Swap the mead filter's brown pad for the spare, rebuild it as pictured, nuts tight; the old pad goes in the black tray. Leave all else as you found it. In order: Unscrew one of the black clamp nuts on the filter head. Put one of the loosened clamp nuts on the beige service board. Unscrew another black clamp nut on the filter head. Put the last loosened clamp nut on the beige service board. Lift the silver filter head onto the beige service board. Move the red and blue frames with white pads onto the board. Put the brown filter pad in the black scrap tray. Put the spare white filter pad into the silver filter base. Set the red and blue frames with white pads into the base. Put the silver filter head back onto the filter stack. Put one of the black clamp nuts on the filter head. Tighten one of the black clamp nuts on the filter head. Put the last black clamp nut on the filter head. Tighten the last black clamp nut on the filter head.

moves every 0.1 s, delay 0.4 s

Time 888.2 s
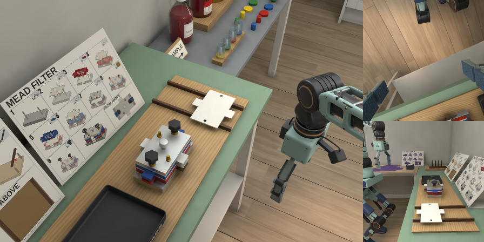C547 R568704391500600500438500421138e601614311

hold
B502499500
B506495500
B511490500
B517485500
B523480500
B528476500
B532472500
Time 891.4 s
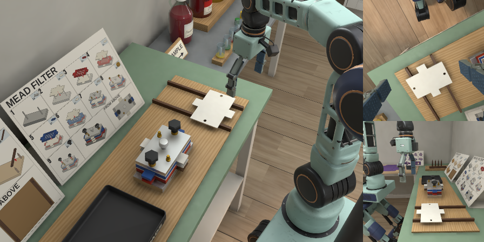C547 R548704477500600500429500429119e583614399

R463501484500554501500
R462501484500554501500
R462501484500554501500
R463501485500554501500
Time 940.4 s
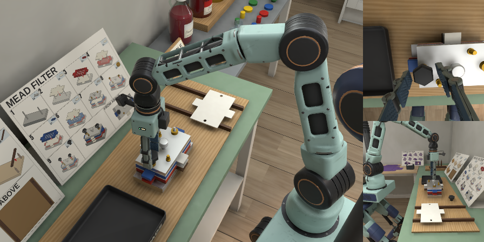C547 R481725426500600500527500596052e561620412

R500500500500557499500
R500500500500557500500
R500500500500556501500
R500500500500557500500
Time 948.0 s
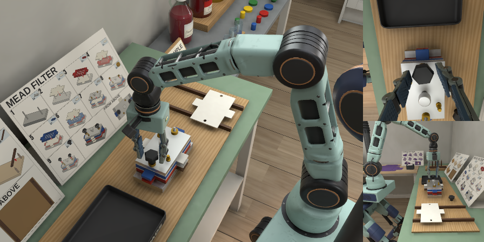C547 R481725426500600500412500548052e557619398

hold
hold
R500500500500496500500
R500500500500475500500
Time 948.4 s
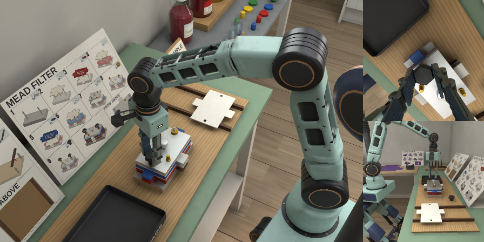C547 R481725426500600500438500579035e556619397

R500500501500453500500
R500500501500444500500
R500500501500442500500
R499500501500443501500
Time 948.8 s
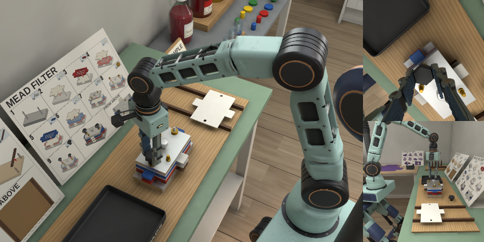C547 R481725426500600500432500573035e556619397

R499500501500442501500
R499500501500442501500
R499500501500442501500
R499499501500443501500
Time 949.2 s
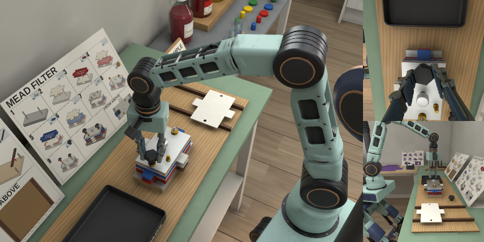C547 R481725426501600500400501498035e557619399

R499499501500443501500
R499499501500442501500
R499499501500441501500
R499499501500442501500
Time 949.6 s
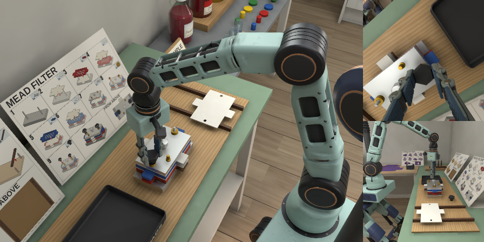C547 R481725426501600500439500421035e558619402

R499499501500441501500
R499499501500442500500
R499499501500442500500
R500499501500441500500
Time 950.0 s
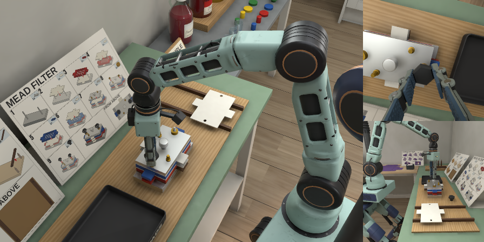C547 R481725426501600500523500403035e559619404

R500499501500442500500
R500499501500442500500
R500499501500443500500
R500499501500442500500
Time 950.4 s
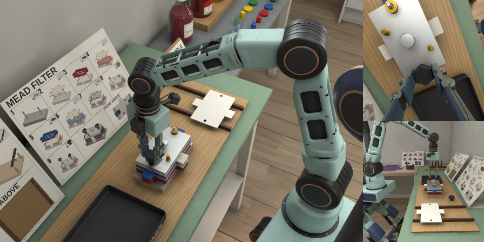C547 R481724426500600500590500457035e559619406

R500499501500441500500
R500499501500442500500
R500499501500445500517
R500499501500467500500
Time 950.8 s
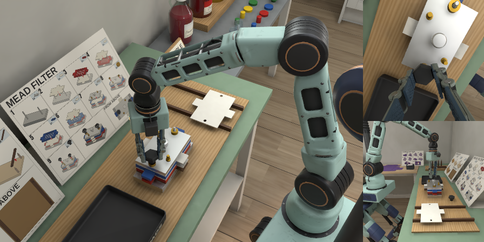C547 R481724426500600500590500543035e560620409

R500500500500489500500
R500500499500498500500
hold
R500500500
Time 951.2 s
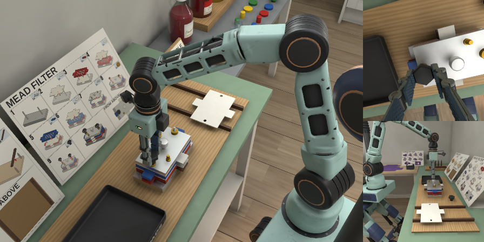C547 R481724426500600500531500595040e561620412

hold
hold
R500500500500525500500
R500500500500550500500
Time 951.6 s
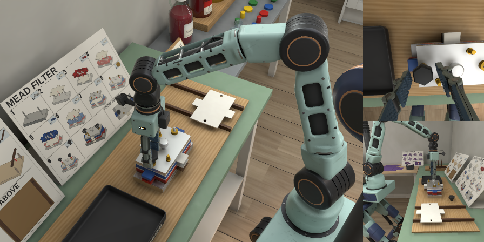C547 R481724426500600500527500596052e561620412

R500500500500557500500
R500500500500557500500
R500500500500558500500
R500500499500559500500
R500500500500557500500
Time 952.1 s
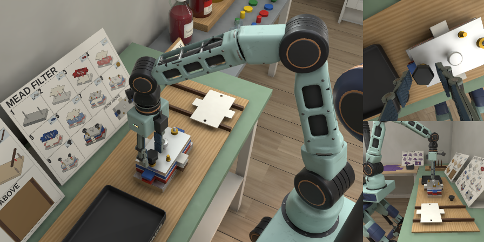C547 R481724426500600500577500564052e561620409

R500500500500558500500
R500500500500558500500
R500500500500557500500
R500500500499558500500
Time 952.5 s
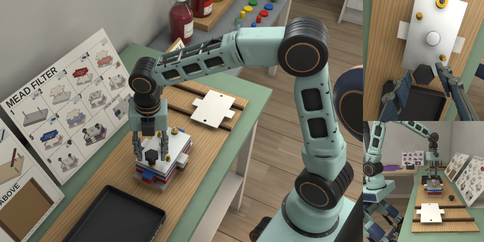C547 R481724426500600500598500481052e560619406

R500500500499558500500
R500500500500558500500
R500500499500558500500
R500500500500557500500
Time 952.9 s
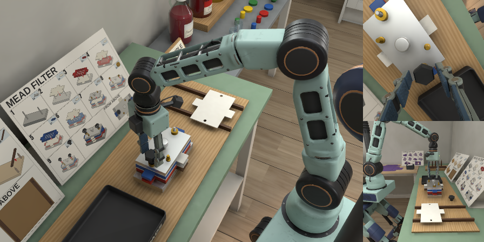C547 R481724426500600500547500412052e559619404

R500500501500558500500
R500500500500558500500
R500500500500559500500
R500500500500559500500
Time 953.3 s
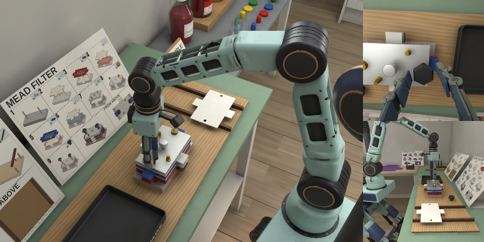C547 R481724426500600500460500408052e558619402

R500500500500558500500
R500500500500558500500
R500500500500557500500
R500500500500558500500
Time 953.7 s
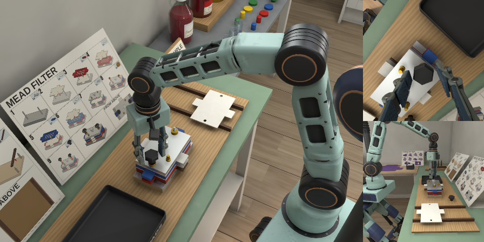C547 R481724426500600500404500473052e558619400

R500500500500554500460
R500500500500533500460
R500500500500512500460
R500500500500501500460
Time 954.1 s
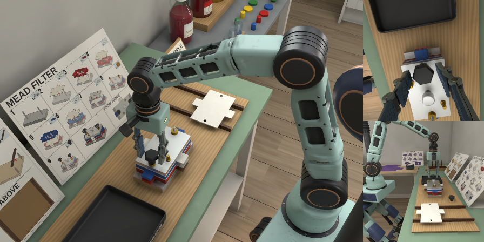C547 R481724426501600500419500558052e557619397

hold
hold
R499500500500496501500
R499500500500477501500
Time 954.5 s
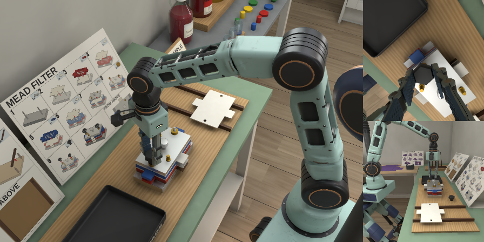C547 R481724426501600500439500580035e556619397

R499500500500457500500
R499499500500447500500
R499499500500445501500
R499499500500446501500
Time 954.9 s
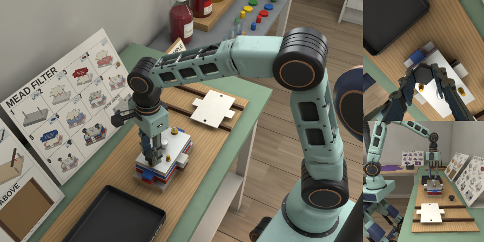C547 R481724426501600500428500570035e556619397

R499499500500447500500
R500499500500446500500
R500499500500445500500
R500498500500446500500
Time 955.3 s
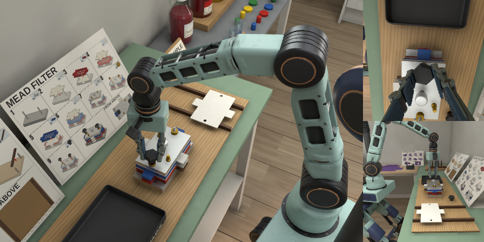C547 R481724426501600500400501495035e557619399

R500498500500446500500
R500498500500445500500
R500498500500446500500
R500498501500446500500
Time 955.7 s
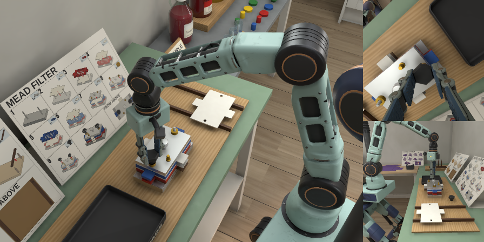C547 R481724426500600500436501423035e558619401

R500498501500446500500
R500497501500447500500
R500497501500446500500
R500497501500446500500
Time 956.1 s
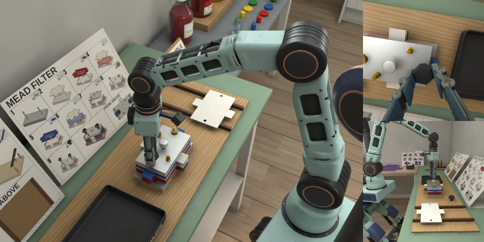C547 R481724426500600500514500401035e559619403

R500497501500446500500
R500497501500446500500
R500497501501446500500
R500497501501446500500
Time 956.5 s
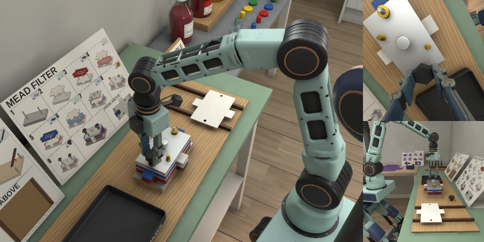C547 R481724426500600500582500443035e559619405

R500496501500446500500
R500496501500445500500
R500497501501449500500
R500501500501470500500
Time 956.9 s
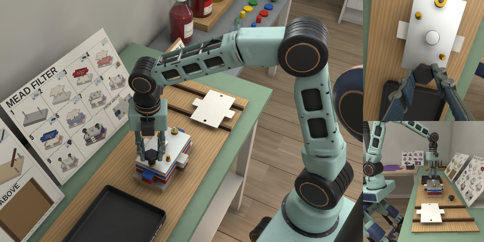C547 R481724426500600500598500522035e560619408

R500501501500489500500
hold
hold
R500493500501503500500
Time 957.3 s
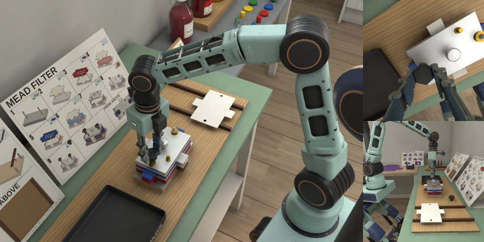C547 R481723426500600500562500578035e561620410

R498486501501506500500
R489487501500508500500
R477493501499509500500
R468498501500510500500
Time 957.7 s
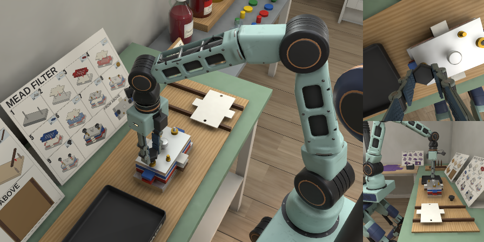C547 R481722426500600500561500579035e561619409

R464500501500511500500
R463500502500512500500
R463500503500511500500
R462501502500511501500
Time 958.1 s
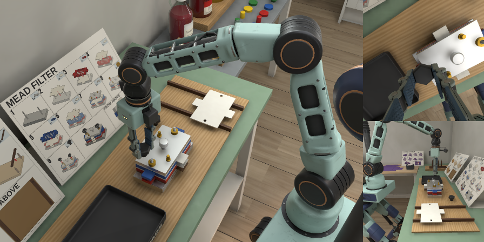C547 R472718427500600500571500570035e555622412

R463504501500512501500
R469514502500513501500
R475526502501515501500
R486540501501516501500
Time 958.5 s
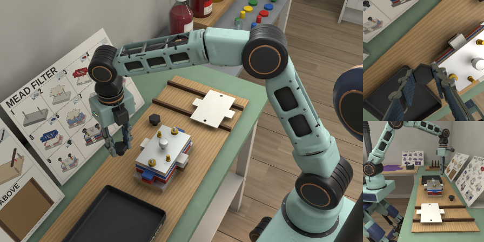C547 R455718428501600500583499556035e540631416

R496548500500515501500
R500545500500513501500
R500535500500510501500
R500524500500506500500
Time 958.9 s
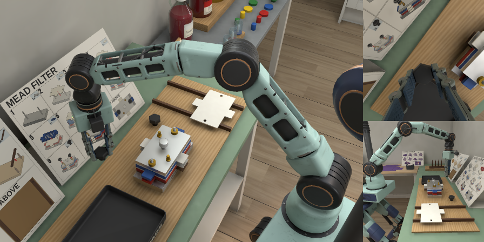C547 R445729428501600500593499537035e529640417

R501513500
R501505500
R500502500
hold
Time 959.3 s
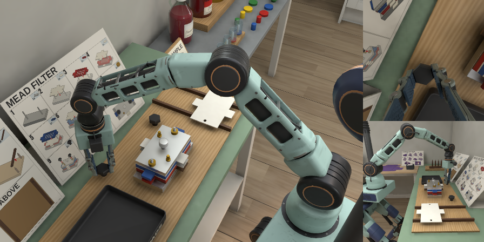C547 R444746428501600500598499522035e526644418

R500500500
R500500500500500500517
hold
hold
hold
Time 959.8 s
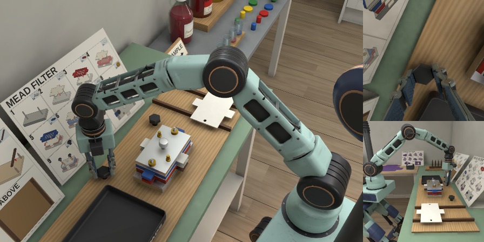C547 R445747428501600500598499522035e526644418

hold
hold
R500493500500502500500
R500483500500504500500
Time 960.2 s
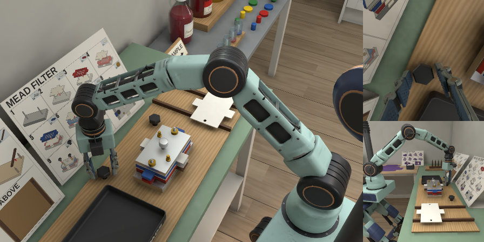C547 R445747428501600500598499522052e525644418

R500468500500507500500
R500457500500510500500
R501450500500512500500
R502449500500512500500
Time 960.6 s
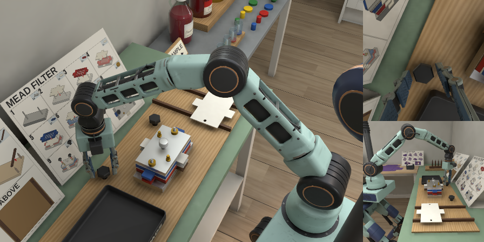C547 R445743428501600500598499519052e526643418

R509457502500512500500
R518468504500512500496
R532481509500512499500
R543493513500512499500
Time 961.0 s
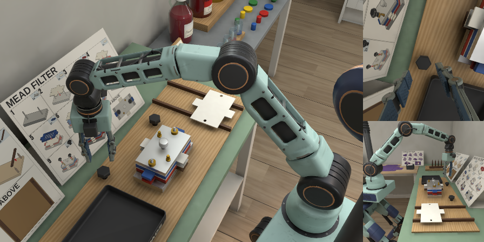C547 R445723429500600500600500502052e531638415

R549498515500512500500
R550499515500512500500
R550500514500512499500
R549501514499512499500
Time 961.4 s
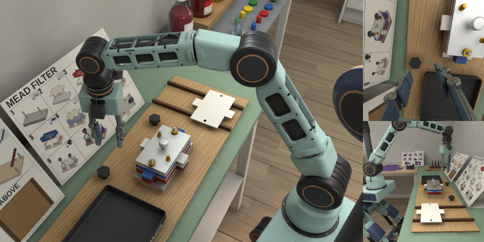C547 R458713432500600500599500483048e543628413

R543503512500511499500
R533506510500510499500
R517511505500507499500
R507513502500505499500
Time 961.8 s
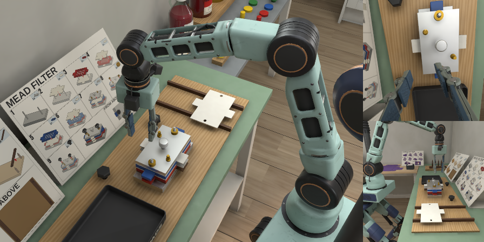C547 R480713438499600500594501465048e560620408

R501509501
hold
hold
hold
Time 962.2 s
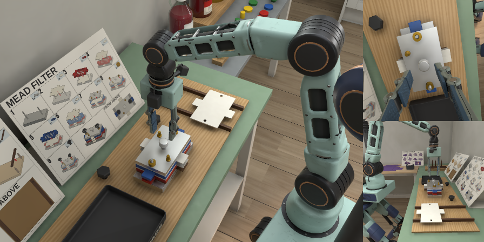C547 R489717441499600500589501454048e565618406

R500500499
hold
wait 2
R500505500
R500512500
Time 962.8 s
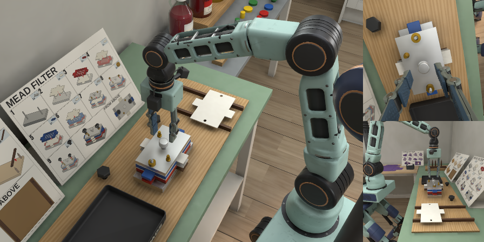C547 R489718441500600500589500454048e564618406

R500520501499500499500
R500524501
R500520500
R500513499
R499505500
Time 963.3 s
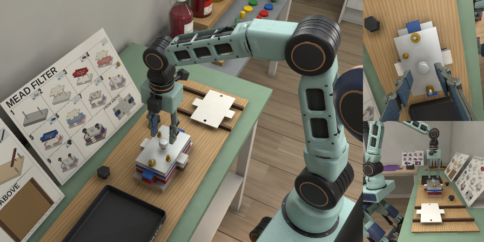C547 R489722441500600500589500454048e563619407

R500502500
hold
R500500500500500500460
R500500500500500500460
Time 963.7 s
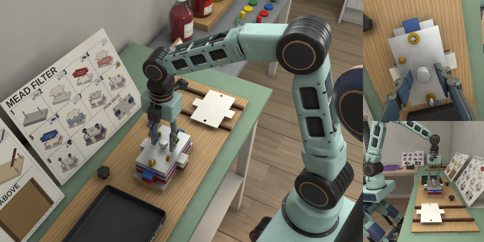C547 R489729441501600499589499454048e560620409

R500500500500500500460
R500500500500500500460
hold
hold
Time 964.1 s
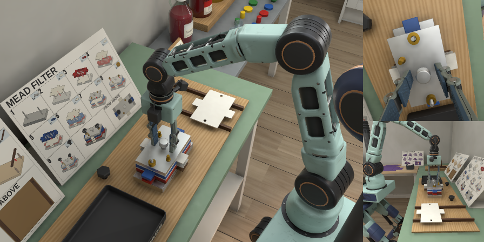C547 R489730441501600500589499454046e560620409

hold
hold
R500494500
R500487500
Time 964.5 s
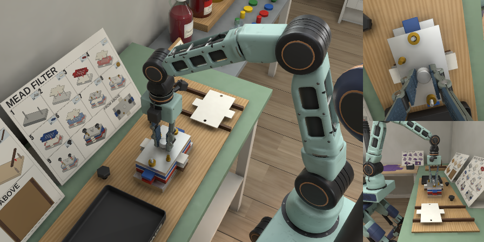C547 R489730441501600500589499454027e560620409

R500475500
R500467500
R500471500
R500483500
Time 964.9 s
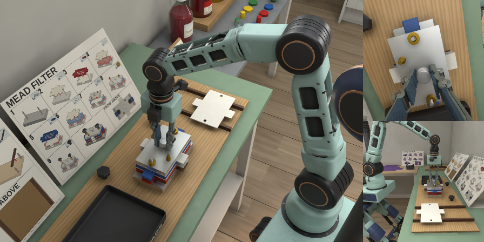C547 R489728441501600499589499454026e561619408

R500491500
hold
R500498500
hold
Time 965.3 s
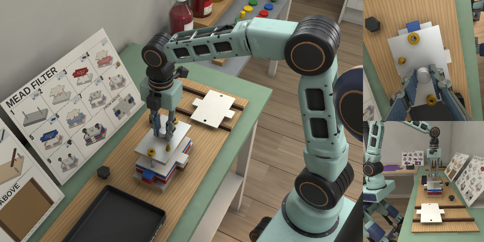C547 R489717441501600500589499454026e564618406

R499498501
R494498503
R487498507
R474498514
R462498520500500501500
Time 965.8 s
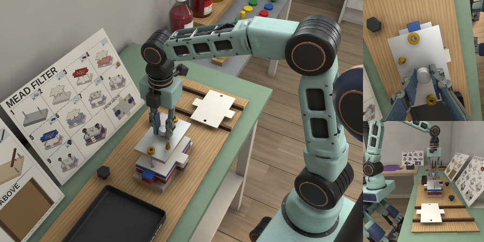C547 R489716441501600500589499454026e564618406

R456500523
R455503524
R463514520
R474528514
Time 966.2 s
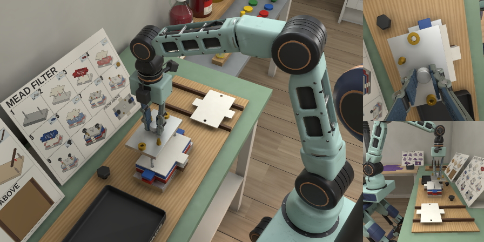C547 R478716447501600499589498454026e555623413

R487540507501500502500
R496546502
R500542500
R501533500
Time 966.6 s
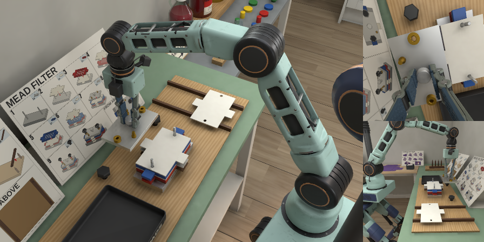C547 R462723456501600499589498454026e540634422

R501522499
R501512499
R500503500
R501500500
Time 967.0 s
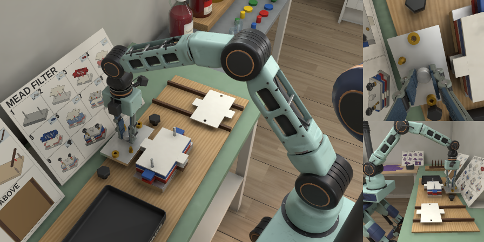C547 R461742456500600500589500454026e536638425

hold
hold
R501502500500500500521
hold
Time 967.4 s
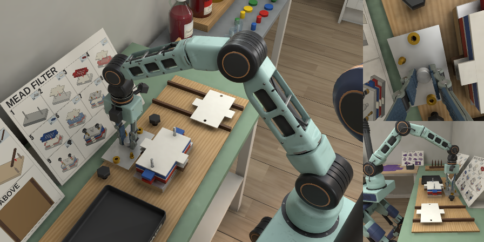C547 R461746456500600500589499454026e535640426

hold
hold
hold
hold
hold
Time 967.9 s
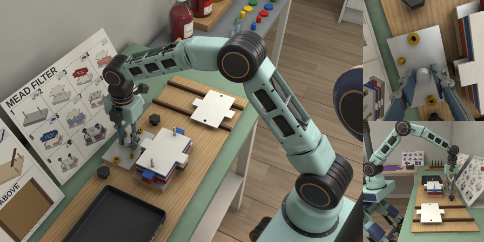C547 R461746456501600500589499454045e535640426

hold
R500491500
R500481500
R500466500
R501456500
R507456498
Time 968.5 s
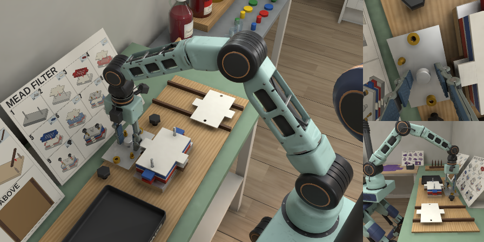C547 R461745456500600500589499454048e535639425

R515465496500500500540
R530479493500500500540
R544491490500500499540
R550497488499500499540
